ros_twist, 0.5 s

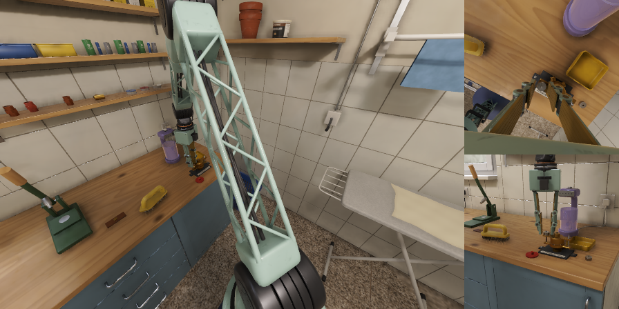R 725 -304 99, 0 0 -100, 40 -92 0, 36. Base. Camera 35 142 713, 51 -63 -58, -78 -63 0

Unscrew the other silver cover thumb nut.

twist: {linear: {x: 0.000, y: 0.000, z: 0.000}, angular: {x: 0.00, y: 0.00, z: 0.00}}
gripper: {position: 0.000}
cmd_vel: {linear: {x: 0.000, y: 0.000}, angular: {z: 0.000}}
